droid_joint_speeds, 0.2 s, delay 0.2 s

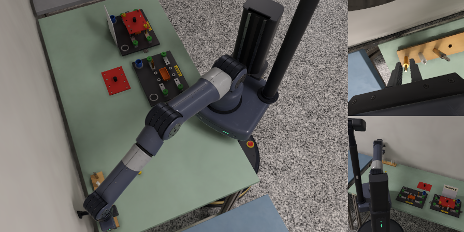R joints 8 80 28 0 72 25, 721 -94 880, 1 0 -100, -54 -84 -1, 20. Torso joints 584. Base. Camera 800 259 2134, -41 -28 -87, -56 83 -1

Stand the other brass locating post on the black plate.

[-0.01, 0.00, 0.00, 0.00, 0.00, 0.01, 0.82, 0.000, 0.000, 0.000, 0.00]
